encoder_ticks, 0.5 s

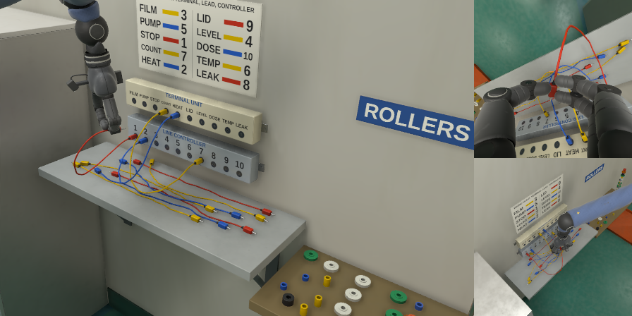R joints 114 25 -116 106 -72 10 99, 763 -91 218, 10 -5 -99, 34 94 -2, 5, tips 0 -15 159, 15 12 159, -15 14 160. Torso joints 725. Base. Camera 162 -1105 697, 66 61 -43, 70 -72 5
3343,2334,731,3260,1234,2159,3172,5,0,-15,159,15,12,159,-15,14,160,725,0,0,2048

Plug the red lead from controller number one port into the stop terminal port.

3382,2216,676,3140,1267,2229,2927,0,0,-3,151,15,3,155,-15,3,154,726,0,0,2048
